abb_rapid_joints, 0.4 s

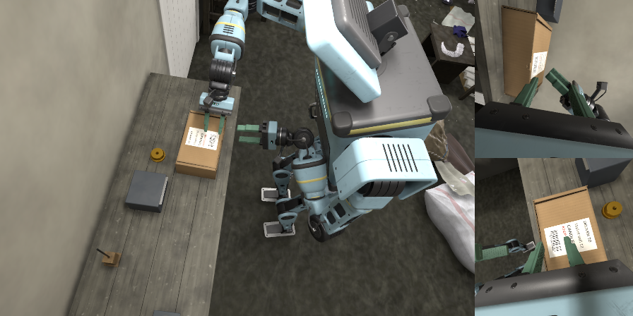R joints 111 37 -104 114 -95 47 -1, 443 -39 138, 10 50 -86, 98 -20 0, 39. L joints 20 12 -69 134 -58 -74 140, 345 -6 161, 96 -18 -21, 20 -5 98, 60. Torso joints 457. Base. Camera 472 516 1022, -11 -44 -89, -99 4 10
T_ROB_R: MoveAbsJ [110.6,36.8,-104.3,114.1,-95.1,46.5,-0.9], vmax, fine, tool0;
T_ROB_R: g_MoveTo 39.2;
T_ROB_L: MoveAbsJ [20.5,11.6,-68.9,133.6,-58.5,-73.6,139.9], vmax, fine, tool0;
T_ROB_L: g_MoveTo 60.2;
Set_torso [457.0];
Set_base [0.0,0.0,0.0];

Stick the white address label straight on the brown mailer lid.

T_ROB_R: MoveAbsJ [117.7,45.8,-100.6,118.8,-83.9,52.6,-7.7], vmax, fine, tool0;
T_ROB_R: g_MoveTo 60.0;
T_ROB_L: MoveAbsJ [20.5,11.7,-68.9,133.6,-58.4,-73.6,140.0], vmax, fine, tool0;
T_ROB_L: g_MoveTo 60.1;
Set_base [0.1,0.0,0.0];
